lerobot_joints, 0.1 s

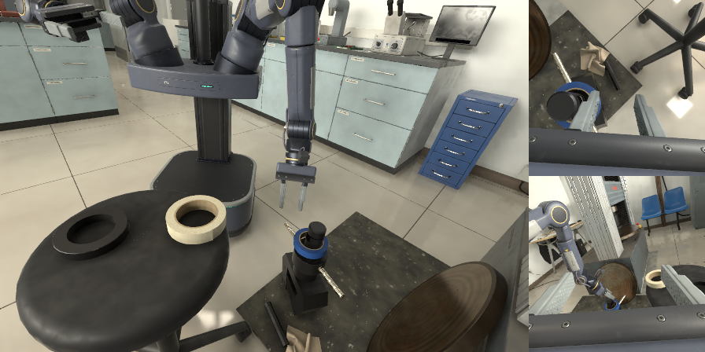R joints 23 27 -7 131 81 73 26, 392 -130 867, 44 90 -7, 87 -44 -21, 110. L joints 16 75 -30 98 138 32 19, 465 365 464, 46 -3 -89, -7 -100 0, 44. Torso joints 366. Camera 1002 274 900, -84 1 -54, -4 100 8
{"right_j1.pos": 23.4, "right_j2.pos": 26.8, "right_j3.pos": -7.0, "right_j4.pos": 131.5, "right_j5.pos": 81.4, "right_j6.pos": 73.2, "right_j7.pos": 25.5, "right_grip.pos": 100, "left_j1.pos": 16.1, "left_j2.pos": 74.9, "left_j3.pos": -30.0, "left_j4.pos": 97.6, "left_j5.pos": 138.4, "left_j6.pos": 32.4, "left_j7.pos": 18.6, "left_grip.pos": 40, "t1.pos": 366.4}

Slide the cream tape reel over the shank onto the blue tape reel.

{"right_j1.pos": 23.4, "right_j2.pos": 26.8, "right_j3.pos": -7.0, "right_j4.pos": 131.5, "right_j5.pos": 81.4, "right_j6.pos": 73.2, "right_j7.pos": 25.6, "right_grip.pos": 100, "left_j1.pos": 9.8, "left_j2.pos": 68.5, "left_j3.pos": -28.3, "left_j4.pos": 101.1, "left_j5.pos": 136.6, "left_j6.pos": 25.6, "left_j7.pos": 20.7, "left_grip.pos": 40, "t1.pos": 366.4}
